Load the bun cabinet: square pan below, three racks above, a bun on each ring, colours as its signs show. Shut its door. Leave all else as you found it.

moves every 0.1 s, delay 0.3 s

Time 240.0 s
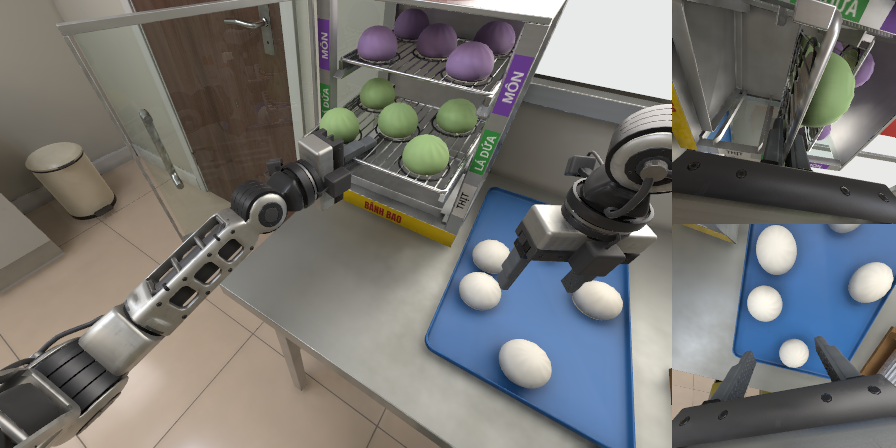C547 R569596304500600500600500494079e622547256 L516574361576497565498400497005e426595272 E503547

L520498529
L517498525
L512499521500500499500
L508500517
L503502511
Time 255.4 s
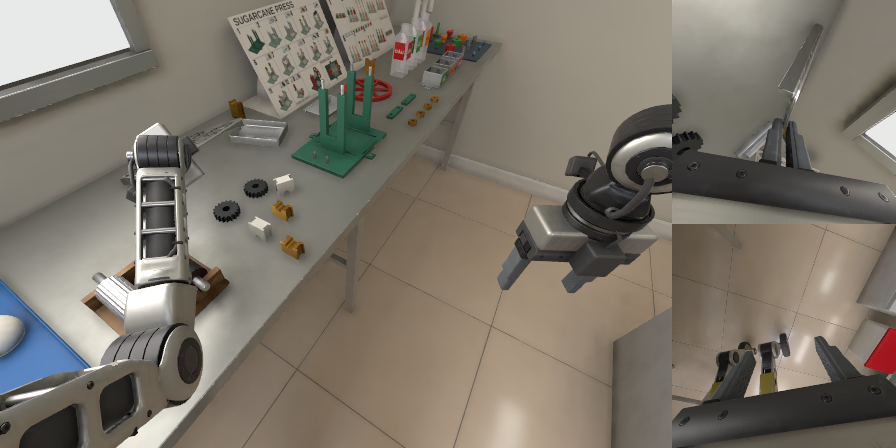C547 R569596304500600500600500494079e622547256 L416596386467555576445423532007e448593279 E503547

L504471498488500480500
L503478498489500481500
L502486498492500486500
L501491499495500491500
hold
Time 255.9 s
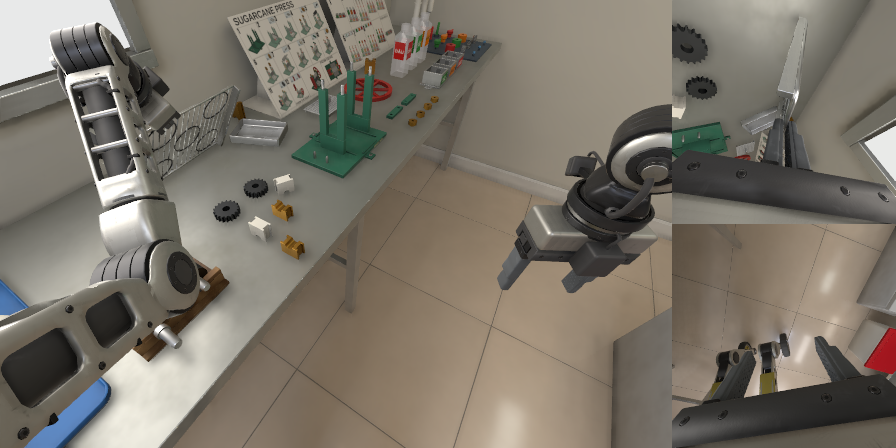C547 R569596304500600500600500494079e622547256 L418576385489576564423453544005e447576296 E503547

L500498500500501499500
hold
hold
L500499500500500500513
hold
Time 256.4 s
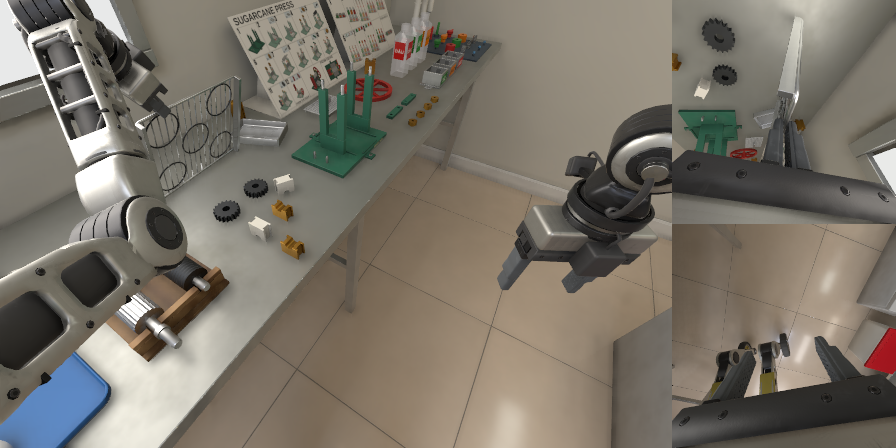C547 R569596304500600500600500494079e622547256 L419572385502583556418469548005e444567301 E503547

hold
hold
L500503502499499501500
L501507506497498502500
L503511512495498503500
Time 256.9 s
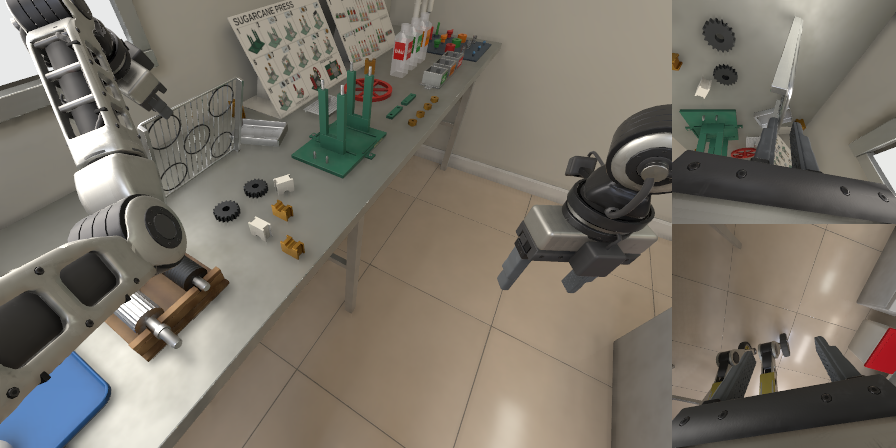C547 R569596304500600500600500494079e622547256 L419572385502583556418470548018e444567301 E503547

L504514517493497504500
L504516519491496505500
L504517519491496506500
L504516517492497505500
L503512513494498504500
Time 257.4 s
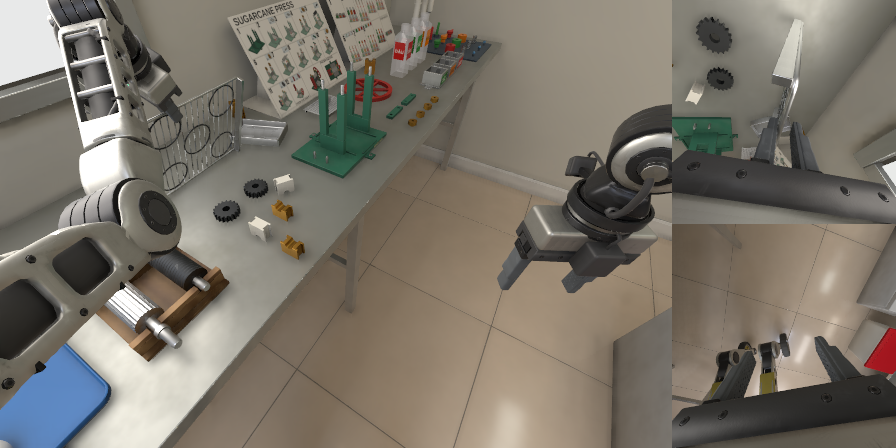C547 R569596304500600500600500494079e622547256 L420576390497587550417470548018e444563303 E503547

L501507509497499502482
L501503504499499501500
hold
hold
L500499500500500501500
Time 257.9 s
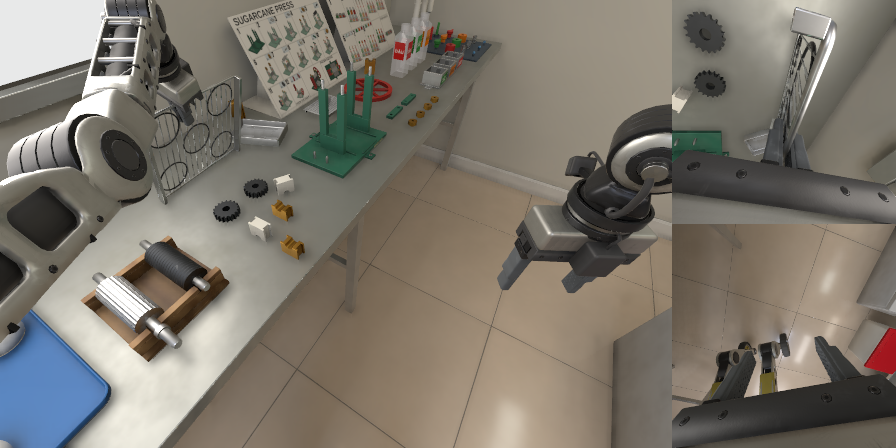C547 R569596304500600500600500494079e622547256 L421584398487592538417469547005e440548307 E503547

L500496500501500503500
L500492500504501507500
L502488499507502511500
L505489498509504514500
L507490497511505517500
